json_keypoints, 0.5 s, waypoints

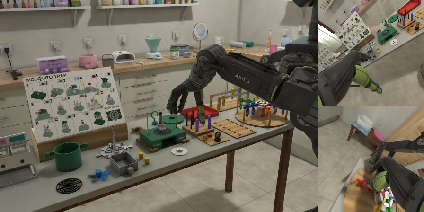R 247 -537 114, 2 -1 -100, -89 45 -2, 11, tips 17 29 124, 15 66 125, 6 44 74, -10 40 66, -21 39 59. L 287 453 311, 0 -1 -100, -94 35 0, 96, tips 15 12 123, 21 -106 124, 4 -106 125, -13 -107 122, -28 -104 102. Base. Camera -143 1212 646, 55 -76 -33, -81 -58 -2
{"right": {"points": [245.3, -535.4, 234.2, 261.0, -544.1, 114.6, 233.6, -530.1, 113.9], "thumb": [17.1, 28.9, 123.7], "index": [15.0, 65.6, 125.4], "middle": [6.5, 43.7, 73.8], "ring": [-9.7, 40.3, 66.3], "little": [-21.2, 39.2, 59.3]}, "left": {"points": [287.0, 454.2, 430.7, 232.5, 473.5, 310.6, 341.4, 433.4, 310.8], "thumb": [15.1, 12.0, 123.1], "index": [21.1, -105.7, 124.2], "middle": [4.0, -106.2, 125.3], "ring": [-12.5, -106.9, 121.5], "little": [-28.1, -104.4, 102.2]}, "base": [0.0, 0.0, 0.000]}

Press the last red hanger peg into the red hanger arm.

{"right": {"points": [250.5, -539.3, 245.2, 264.0, -547.2, 125.2, 236.5, -532.0, 125.3], "thumb": [13.2, 27.9, 124.7], "index": [14.5, 65.3, 125.4], "middle": [6.4, 43.9, 73.5], "ring": [-9.8, 40.4, 66.4], "little": [-20.9, 39.1, 59.3]}, "left": {"points": [288.3, 451.2, 431.8, 233.6, 470.7, 311.8, 342.5, 430.7, 311.7]}}
